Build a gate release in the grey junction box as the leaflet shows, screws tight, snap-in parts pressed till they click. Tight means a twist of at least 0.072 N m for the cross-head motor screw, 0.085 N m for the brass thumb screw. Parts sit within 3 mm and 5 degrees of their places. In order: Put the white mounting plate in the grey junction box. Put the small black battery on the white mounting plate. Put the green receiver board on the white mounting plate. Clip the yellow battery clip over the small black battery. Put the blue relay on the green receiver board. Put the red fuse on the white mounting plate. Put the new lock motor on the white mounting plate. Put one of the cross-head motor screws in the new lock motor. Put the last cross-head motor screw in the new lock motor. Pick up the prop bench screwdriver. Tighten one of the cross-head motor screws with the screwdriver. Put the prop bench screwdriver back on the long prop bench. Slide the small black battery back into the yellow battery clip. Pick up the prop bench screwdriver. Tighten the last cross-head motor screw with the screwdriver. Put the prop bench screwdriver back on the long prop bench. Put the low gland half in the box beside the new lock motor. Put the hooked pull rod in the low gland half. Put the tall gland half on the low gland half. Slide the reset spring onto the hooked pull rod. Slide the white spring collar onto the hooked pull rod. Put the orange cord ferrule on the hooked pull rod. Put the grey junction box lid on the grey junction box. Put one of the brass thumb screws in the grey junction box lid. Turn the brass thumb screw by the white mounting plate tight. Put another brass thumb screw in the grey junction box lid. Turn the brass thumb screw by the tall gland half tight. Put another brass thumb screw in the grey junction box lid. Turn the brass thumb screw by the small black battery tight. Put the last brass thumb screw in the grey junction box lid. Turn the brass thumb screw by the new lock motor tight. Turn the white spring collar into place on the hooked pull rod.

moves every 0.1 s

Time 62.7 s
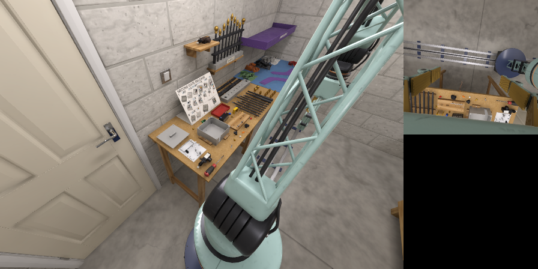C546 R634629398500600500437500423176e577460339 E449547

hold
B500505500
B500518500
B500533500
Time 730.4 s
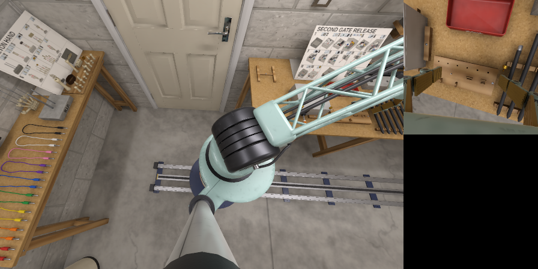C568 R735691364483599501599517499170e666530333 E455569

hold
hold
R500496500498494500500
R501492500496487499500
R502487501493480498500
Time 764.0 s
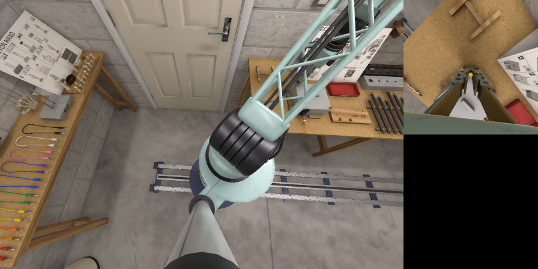C568 R646679406500600500578500562012e610487370 E455569

R500500500500540500500
R500500500500541500500
R500500500500540500500
R500500500500540500500
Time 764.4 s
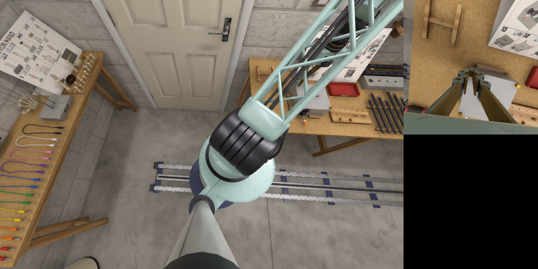C568 R646679406500600500600500497012e611487370 E455569

R500500500500540500500
R500500500500540500500
R500500500500535500500
R500500500500520500500
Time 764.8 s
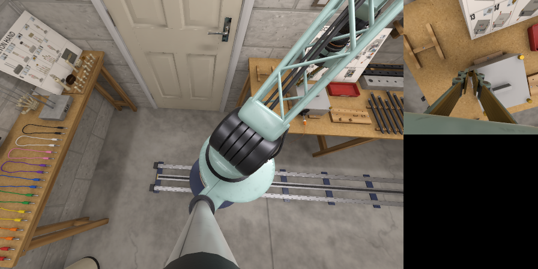C568 R646679406500600500584500446012e611487370 E455569

hold
hold
R500500500500500500510
R500500500500500500508
hold
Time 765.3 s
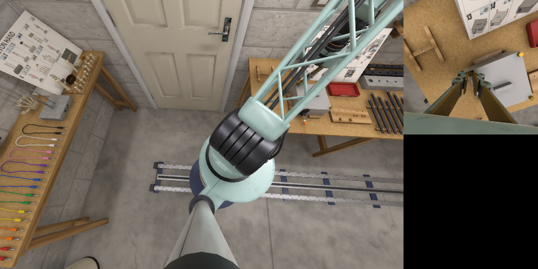C568 R646679406500600500583500444019e611487370 E455569

hold
hold
R500500500500488500500
R500500500500472500500
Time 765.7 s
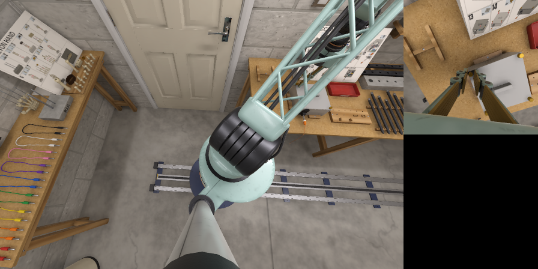C568 R646679406500600500587500450020e611487370 E455569

R500500500500463500500
R500500500500461500500
R500500500500461500500
R500500500500461500500
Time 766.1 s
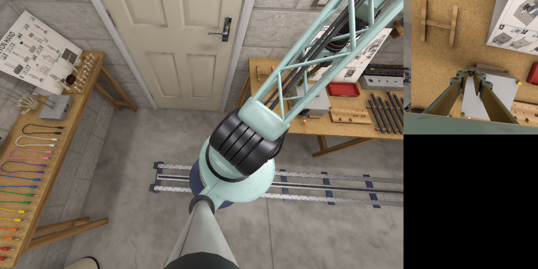C568 R646679406500600500600500499020e611487370 E455569

R500500500500461500500
R500500500500461500500
R500500500500462500500
R500500500500462500500
